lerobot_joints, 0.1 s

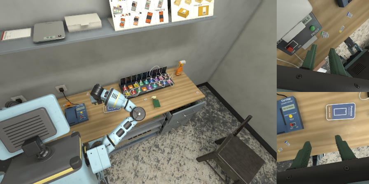R joints 154 71 -96 120 103 -98 50, 430 -342 1104, 27 1 -96, 0 -100 -1, 55. L joints 125 37 -94 83 123 -92 -1, 511 161 972, -36 -31 -88, -65 -59 47, 28. Torso joints 388. Base. Camera -232 -325 2036, 55 -29 -78, -40 -91 6
{"right_j1.pos": 154.5, "right_j2.pos": 71.3, "right_j3.pos": -95.8, "right_j4.pos": 120.3, "right_j5.pos": 103.2, "right_j6.pos": -97.9, "right_j7.pos": 49.8, "right_grip.pos": 50, "left_j1.pos": 124.7, "left_j2.pos": 36.6, "left_j3.pos": -93.8, "left_j4.pos": 82.9, "left_j5.pos": 123.4, "left_j6.pos": -91.8, "left_j7.pos": -1.3, "left_grip.pos": 26, "t1.pos": 388.1, "forward.pos": 0.0, "left.pos": 0.0, "turn_left.pos": 0.0}

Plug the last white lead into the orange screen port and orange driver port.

{"right_j1.pos": 154.5, "right_j2.pos": 71.3, "right_j3.pos": -95.8, "right_j4.pos": 120.3, "right_j5.pos": 103.2, "right_j6.pos": -97.9, "right_j7.pos": 49.8, "right_grip.pos": 50, "left_j1.pos": 124.7, "left_j2.pos": 36.6, "left_j3.pos": -93.8, "left_j4.pos": 82.9, "left_j5.pos": 123.4, "left_j6.pos": -91.8, "left_j7.pos": -1.2, "left_grip.pos": 26, "t1.pos": 388.1, "forward.pos": -0.1, "left.pos": 18.3, "turn_left.pos": 0.0}
